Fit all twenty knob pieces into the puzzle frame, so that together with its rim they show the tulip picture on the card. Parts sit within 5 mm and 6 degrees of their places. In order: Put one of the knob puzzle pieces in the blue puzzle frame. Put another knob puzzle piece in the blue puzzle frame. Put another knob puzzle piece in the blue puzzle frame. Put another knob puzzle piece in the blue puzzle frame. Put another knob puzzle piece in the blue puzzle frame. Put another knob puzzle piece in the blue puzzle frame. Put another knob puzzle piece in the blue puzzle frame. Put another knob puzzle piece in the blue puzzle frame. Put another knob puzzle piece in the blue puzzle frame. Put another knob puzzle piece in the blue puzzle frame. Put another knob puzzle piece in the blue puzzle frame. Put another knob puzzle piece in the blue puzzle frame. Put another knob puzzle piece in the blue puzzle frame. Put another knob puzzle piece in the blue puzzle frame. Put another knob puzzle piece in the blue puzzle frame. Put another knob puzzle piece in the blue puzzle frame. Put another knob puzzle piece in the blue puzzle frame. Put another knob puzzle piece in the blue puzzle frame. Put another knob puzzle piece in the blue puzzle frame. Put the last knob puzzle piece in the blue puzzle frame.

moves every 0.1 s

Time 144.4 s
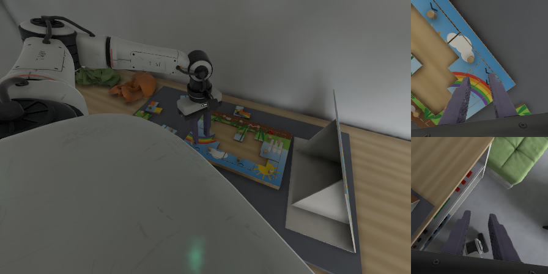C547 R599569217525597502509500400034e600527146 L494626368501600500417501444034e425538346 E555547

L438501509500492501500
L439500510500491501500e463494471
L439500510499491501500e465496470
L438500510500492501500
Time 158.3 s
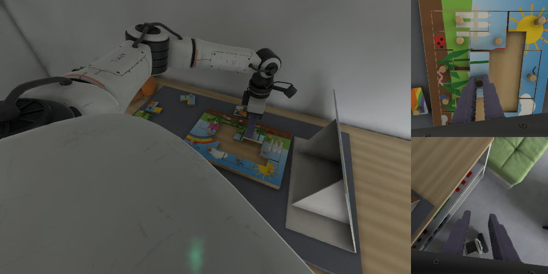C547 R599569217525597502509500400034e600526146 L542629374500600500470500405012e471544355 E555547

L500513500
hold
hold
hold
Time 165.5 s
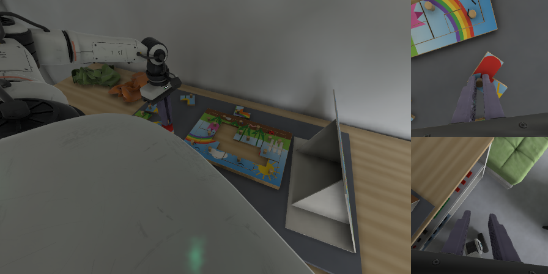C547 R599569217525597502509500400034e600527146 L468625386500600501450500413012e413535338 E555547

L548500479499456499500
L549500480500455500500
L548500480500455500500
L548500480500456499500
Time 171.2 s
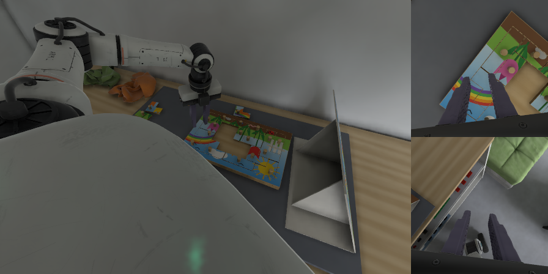C547 R600569217525597502509500400034e600527146 L493626388496599511594500535034e431540349 E555547

L450500535503497501500
L450499535504497501500
L449499534504498502500
L449500534503498502500
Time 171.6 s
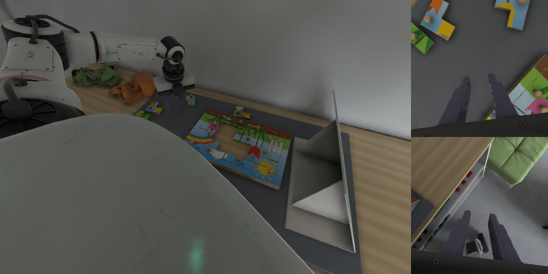C547 R600569217525597502509500400034e600527146 L471626404494599515592500539034e422538345 E555547

L450500535503498502500
L450499535504498502500
L453503532504497502500
L459508528503498501500
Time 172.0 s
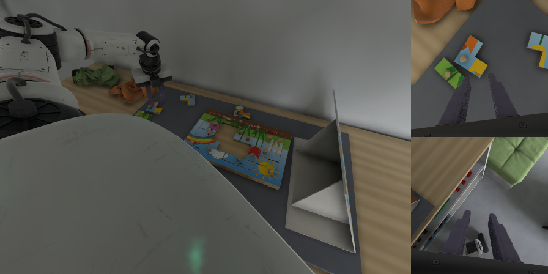C547 R600569217525597503509500400034e600527146 L449626419491598519591500542034e420537344 E555547

L470512521502499501500
L481513514502499501500
L490510507
hold
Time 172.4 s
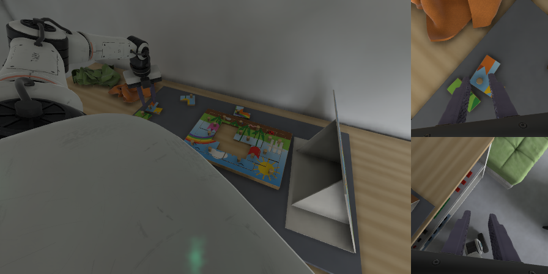C547 R599569217525597502509500400034e600527146 L439631426490597521590500543034e423539345 E555547

hold
hold
hold
L500507500
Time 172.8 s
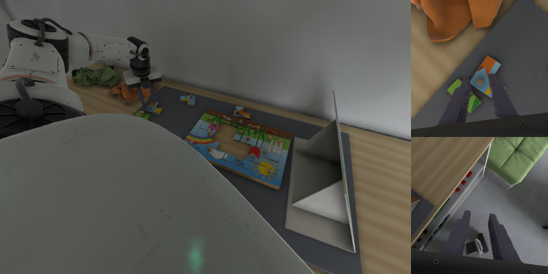C547 R599570217525597502509500400034e600527146 L439631426490597521590500543034e423539345 E555547

L500514500500500500493
L500513500
L500509500
hold
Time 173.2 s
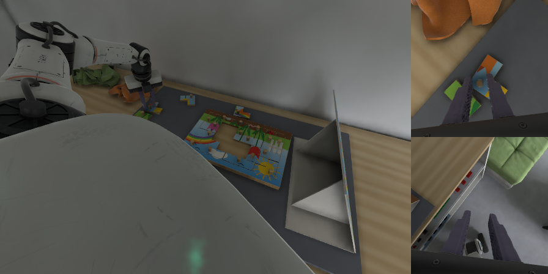C547 R599569217525597502509500400034e600527146 L439637426490597521590500543027e425540346 E555547

L500501500
hold
L500500500500500500473
hold
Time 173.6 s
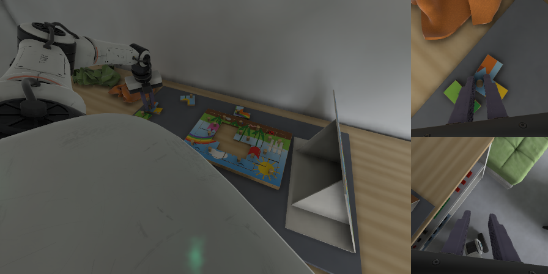C547 R599570217525597502509500400034e600527146 L439637426490597521590500543013e425540346 E555547

hold
hold
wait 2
L500489500
L501479499
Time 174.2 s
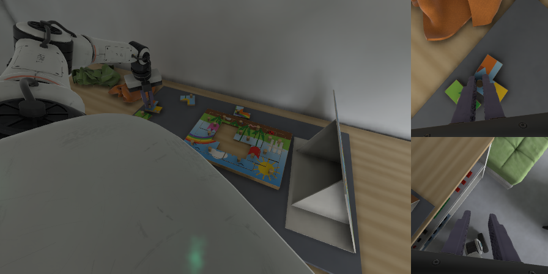C547 R599569217525597502509500400034e600527145 L439634426489597522590500543012e424540346 E555547

L507476494
L516478489500501500500
L528484480500502500500
L538491473500502500500
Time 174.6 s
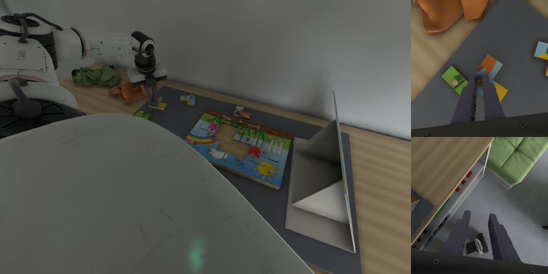C547 R600569217525597502509500400034e600527146 L448625419490597522591500541012e419537343 E555547

L545496468500502500500
L548500464499503500500
L549501463499504500500
L550501463499503500500
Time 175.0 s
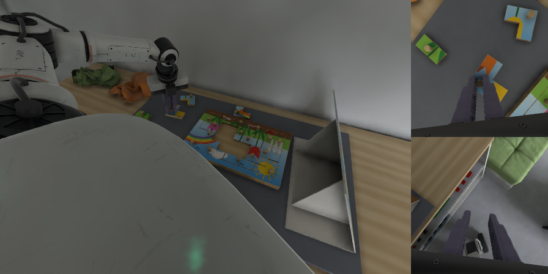C547 R600569217525597502509500400034e600527146 L469625403490597523593500537012e419536343 E555547

L550500464499503499500
L549500464499503500500
L549500464500503500500
L550501464500503500500
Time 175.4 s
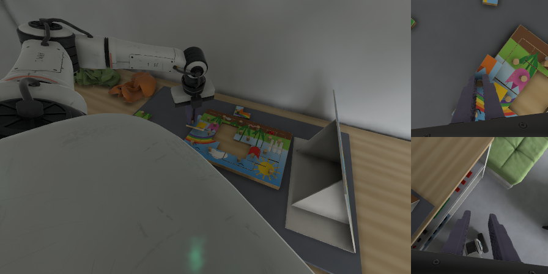C547 R599569217525597502509500400034e600527146 L491625387492597523594500533012e427540347 E555547

L549501464499503500500e530508514
L548500464499503500500
L544500468500503499500
L537502472
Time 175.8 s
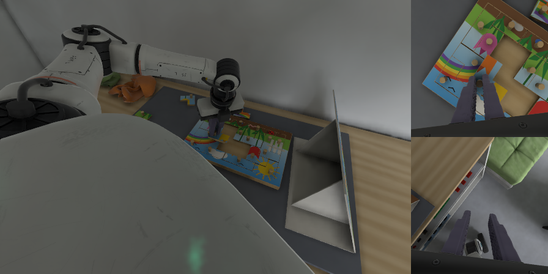C547 R599570217525597502509500400034e600527146 L511625372493597524596500529012e441544353 E555547

L527504480499502500500
L517508488
L508514495
L502518499
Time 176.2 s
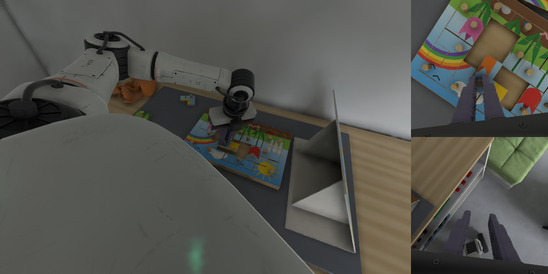C547 R599570217525597502509500400034e600527146 L518630367493597523596501528012e449547354 E555547

L499513500
hold
hold
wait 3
L500501500
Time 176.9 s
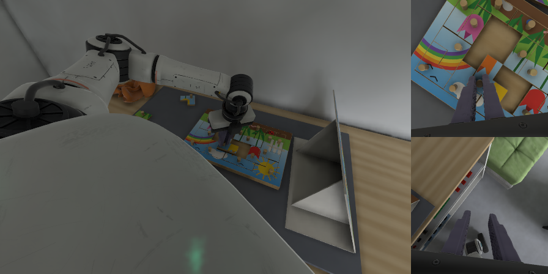C547 R599570217525597502509500400034e600527146 L518632367493597523596500528012e449548354 E555547

L500504500
L500506500
L500505500
L500503499
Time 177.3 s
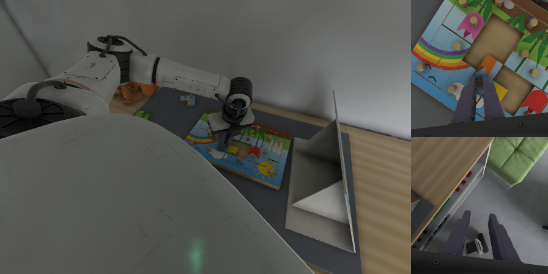C547 R599570217525597502509500400034e600527146 L518634367493597523596500528012e450549354 E555547

L500502499
hold
L500501499
hold
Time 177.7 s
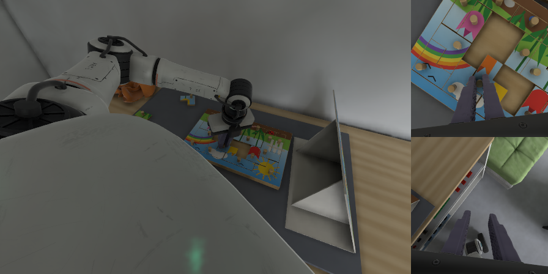C547 R599570217525597502509500400034e600527146 L518635366493597523596500528012e450549354 E555547

L500500500
hold
L500500500500500500510
L500500500501500500509
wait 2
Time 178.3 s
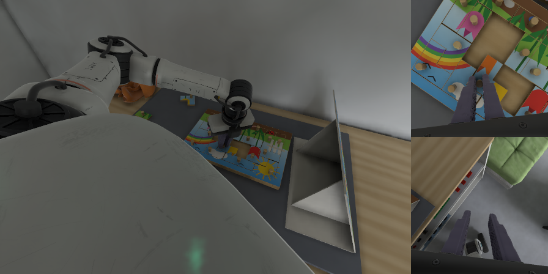C547 R599570217525597502509500400034e600527146 L518635367493597524596500528020e450549354 E555547

hold
hold
hold
L500493500
L501484501
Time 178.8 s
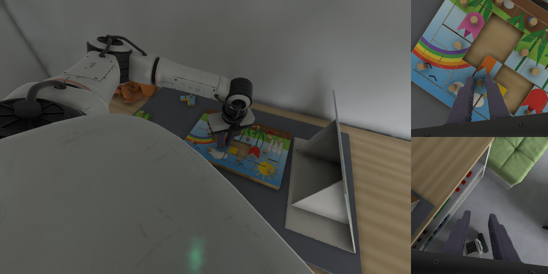C547 R599570217525597502509500400034e600527146 L518632366493597524596500527021e450549354 E555547

L503482506500502500500
L505486514500504500513
L510490527501507500500
L515492539503511501500e510496502
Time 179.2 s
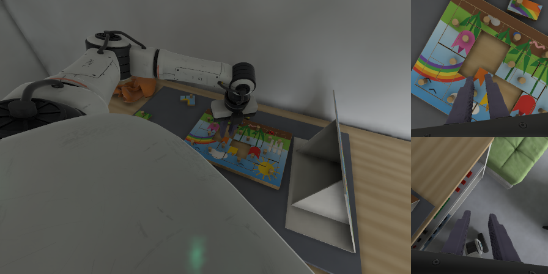C547 R600570217525597502509500400034e600527146 L521627375495597525598500519021e450547354 E555547

L519495547504514501500e516495503
L521498552504516500500e516500502
L521500555504517500500e518504501
L521500555505516500500e523503501
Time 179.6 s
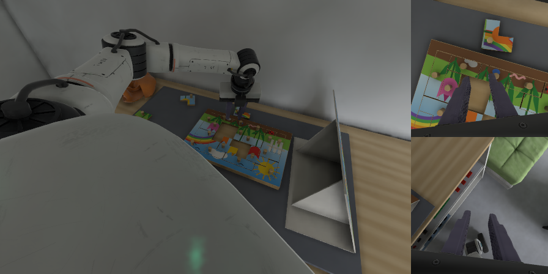C547 R600569217525597502509500400034e600527146 L530626398501595530600501495034e458547355 E555547

L521503550505515499500
L518508544504514499500
L513512534503510499500
L509513522503506499500
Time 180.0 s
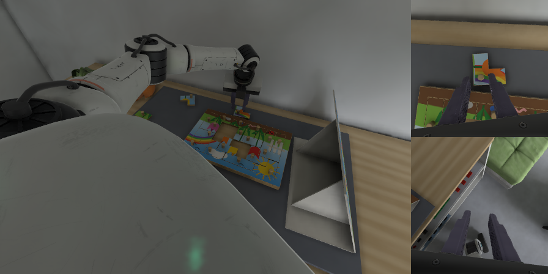C547 R599570217525597502509500400034e600527145 L538629416507594533597500478034e469550355 E555547

L505510511502504499500
hold
hold
L500507501
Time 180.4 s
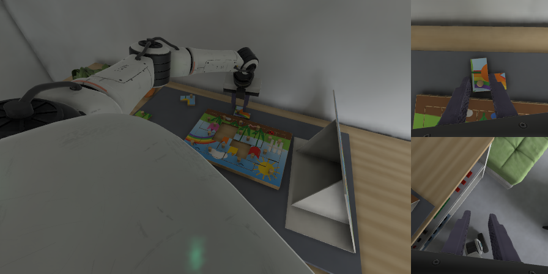C547 R600570217525597502509500400034e600527146 L538631417509593534597500475034e471551354 E555547

L500514501501500500493
L500514500
L500509500
L500504500
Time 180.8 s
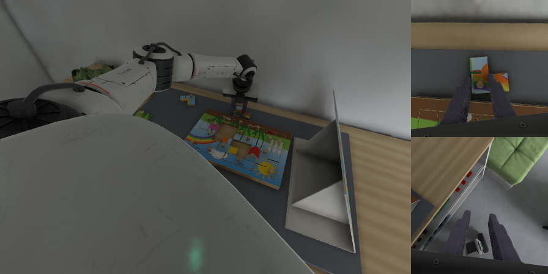C547 R599570217525597502509500400034e600527146 L538637418509593535597500475027e472553354 E555547

hold
hold
L500500499499500500473
hold
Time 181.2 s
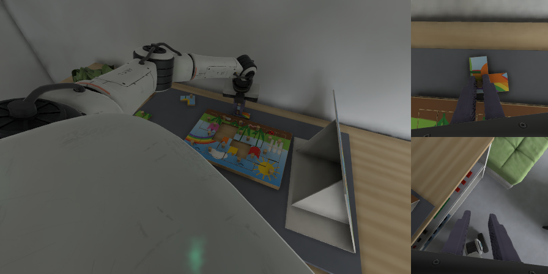C547 R599570217525597502509500400034e600527146 L538637417509593534597500475012e472553354 E555547

hold
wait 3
L500489501
L500479500500501500500
L498475496500506500500
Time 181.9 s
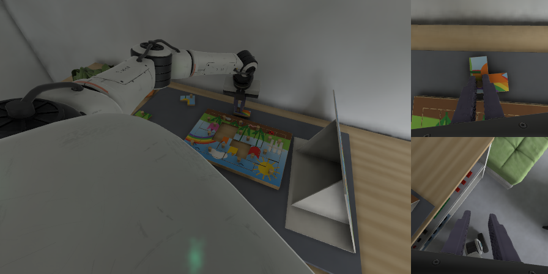C547 R599570217525597502509500400034e600527146 L538632417509593535597500474012e471551354 E555547

L495478491500513500500
L491484485500523500500
L488491479500532500500
L486497475499538500500
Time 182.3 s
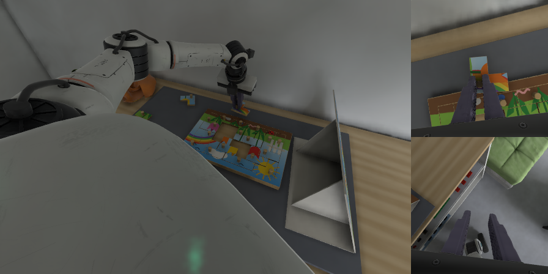C547 R599570217525597502509500400034e600527146 L535625411520593531583501444012e456547355 E555547

L485499473499542500500
L485500472499543500500
L484501472499543500500
L483501471499543500500
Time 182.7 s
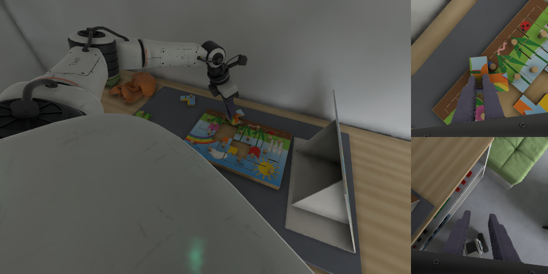C547 R600570217525597502509500400034e600527146 L528624399534593512532501405012e442545353 E555547

L483501472499543500500
L485501475499539500500
L487502479499533500500
L491504485500523500500
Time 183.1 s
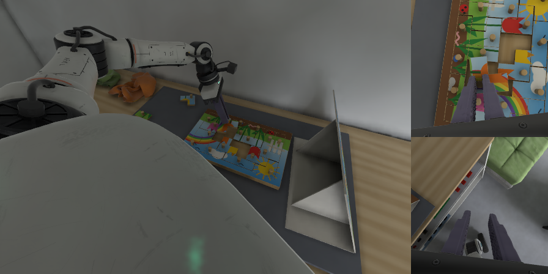C547 R599570217525597502509500400034e600527146 L521625388535593491474500403012e438545352 E555547

L494507490500514500500
L497514495499507501500
L499519499
L500513500500500500500
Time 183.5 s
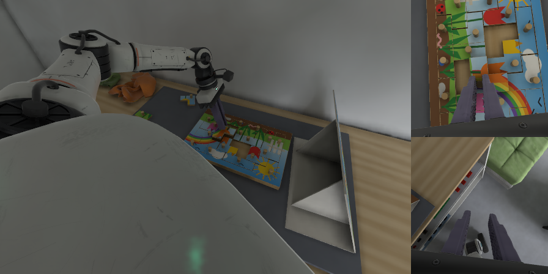C547 R599570217525597502509500400034e600527146 L519630385533593485461499408012e439547352 E555547

L500504500
L500500500
hold
hold
hold
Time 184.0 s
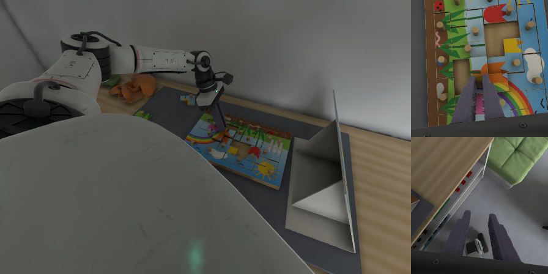C547 R599570217525597502509500400034e600527146 L519632385533593486462500408012e439547352 E555547

hold
L500500501
L500502501
L500504500e502498501
L500506500
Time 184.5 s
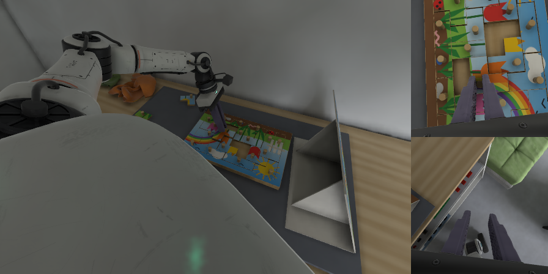C547 R599570217525597502509500400034e600527146 L519633386533593486462500408012e440547352 E555547

L500504500
L499503499
L500502499
L500502499
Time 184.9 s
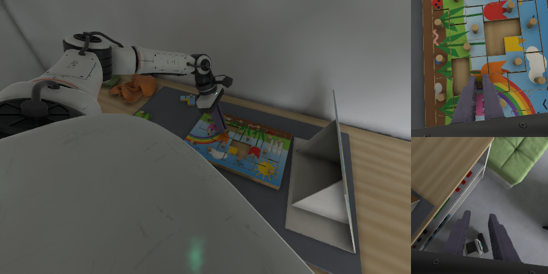C547 R599570217525597502509500400034e600527146 L519634385533593486462500408012e440547352 E555547

hold
hold
L500500500500500500510
L500500500500500500509
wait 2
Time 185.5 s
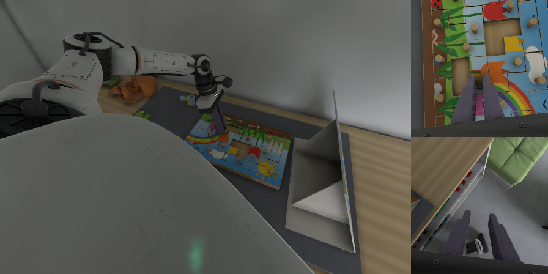C547 R599570217525597502509500400034e600527146 L519634385533593486462500408020e440547352 E555547

hold
hold
hold
L500493500
L499484500
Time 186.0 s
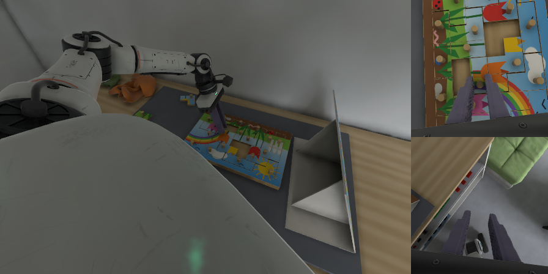C547 R599570217525597502509500400034e600527145 L519632385533593486462500408021e440547352 E555547

L497482506500496499500
L494485513500491498513
L487490524499483497500
L481492537499474496500
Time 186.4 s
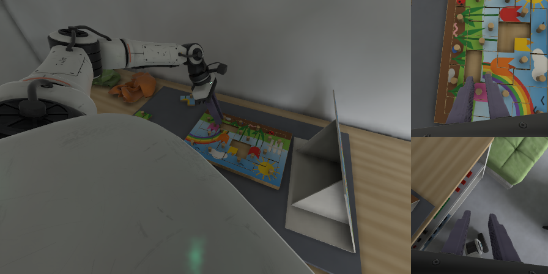C547 R599570217525597502509500400034e600527146 L515626393538592493481500402021e435544351 E555547

L476495546499467495500
L473498552500464494500
L472499554502462494500
L471499555503461495500
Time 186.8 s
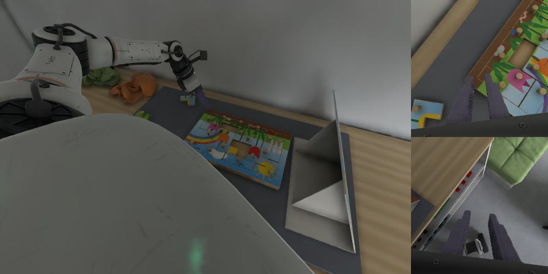C547 R599570217525597502509500400034e600527146 L503625417544588517537500407021e430543349 E555547

L470500555503461495500
L470500555504462495500
L473503551505465496500
L476508544505468497500
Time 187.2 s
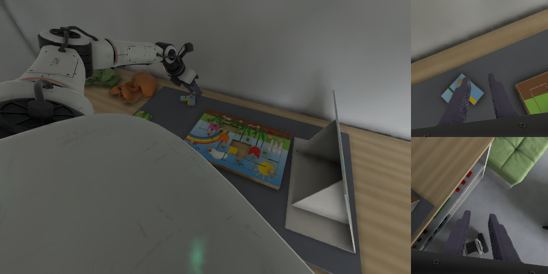C547 R600570217525597502509500400034e600527146 L491626440533584543580499441034e431544349 E555547

L481512534504476499500
L488514522503484500500
L494510511502492500500
L498504504501497500500
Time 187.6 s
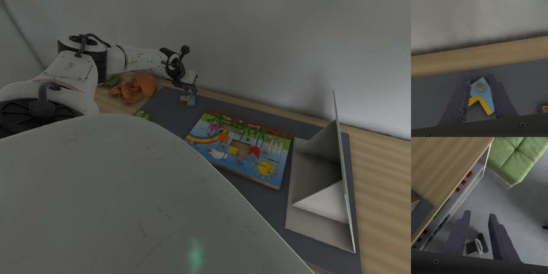C547 R599570217525597502509500400034e600527145 L486630448524582552591500459034e437548351 E555547

hold
hold
hold
hold
L501508500e505500502
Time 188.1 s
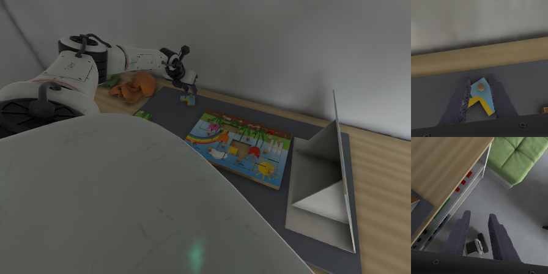C547 R599570217525597502509500400034e600527146 L486630448524582552591500459034e437548351 E555547

L501515500500500500493
L501513500
L499509499
L499505499
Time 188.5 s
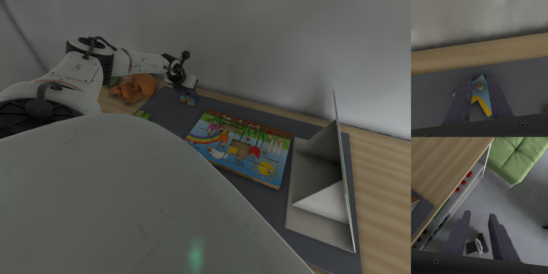C547 R599569217525597502509500400034e600527146 L486636448524582552591500459027e440549352 E555547

hold
hold
L500500500500500500473
hold
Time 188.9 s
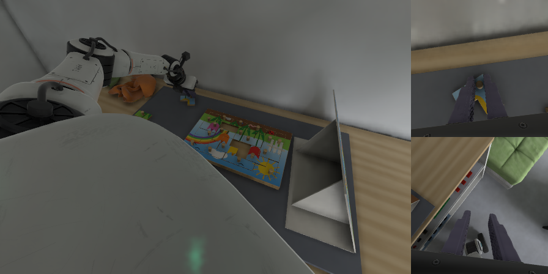C547 R599569217525597502509500400034e600527146 L486636448524582552591500459013e440549352 E555547

hold
hold
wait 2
L500489501
L501478499
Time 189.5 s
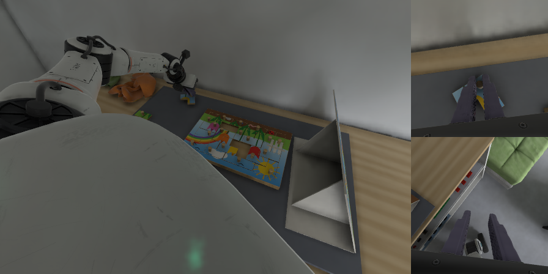C547 R599569217525597502509500400034e600527145 L486633448524582553591500459012e439548351 E555547

L505474492500502500500
L511477484500503500500
L518484473500505500500
L526491462500507500500
